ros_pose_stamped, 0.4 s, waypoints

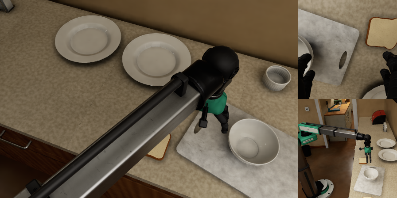R 373 -899 144, 0 0 -100, 61 79 0, 126, tips 18 -74 146, 18 74 147, -18 74 147, -18 -74 147. Camera 121 -621 803, 48 -22 -85, -41 -91 1
pose: {position: {x: 0.3730, y: -0.8992, z: 0.1444}, orientation: {x: 0.325, y: 0.946, z: -0.001, w: 0.001}}
gripper: {position: 0.1261}
thumb: {thumb_x: 0.0184, thumb_y: -0.0738, thumb_z: 0.1463}
index: {index_x: 0.0184, index_y: 0.0737, index_z: 0.1467}
middle: {middle_x: -0.0184, middle_y: 0.0737, middle_z: 0.1467}
ring: {ring_x: -0.0184, ring_y: -0.0736, ring_z: 0.1467}

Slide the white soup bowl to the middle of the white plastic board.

finished: true
